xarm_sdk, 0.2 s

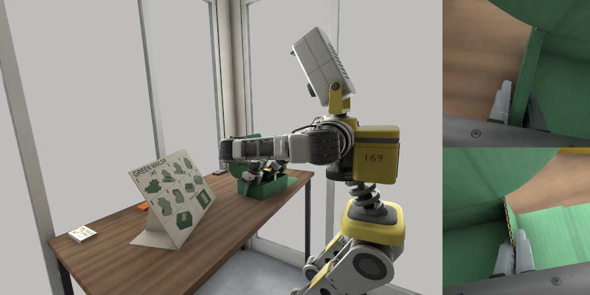R 431 -253 42, 59 -8 -80, -14 -99 0, 2. L 449 -20 20, 32 5 -95, -13 -99 -9, 16. Base. Camera -95 848 438, 62 -77 -17, -79 -61 -7
right.set_servo_cartesian([431.4, -252.9, 42.4, -179.7, -36.4, -8.3])
right.set_gripper_position(18)
left.set_servo_cartesian([449.3, -20.4, 20.2, -174.3, -18.2, -9.3])
left.set_gripper_position(122)
base.move(0.0, 0.0, 0.0)

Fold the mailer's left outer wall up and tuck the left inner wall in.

right.set_servo_cartesian([432.2, -255.1, 34.4, -180.2, -36.0, -8.2])
right.set_gripper_position(26)
left.set_servo_cartesian([451.6, -19.3, 4.1, -173.1, -19.8, -9.0])
left.set_gripper_position(113)
base.move(-0.2, 0.0, 0.0)
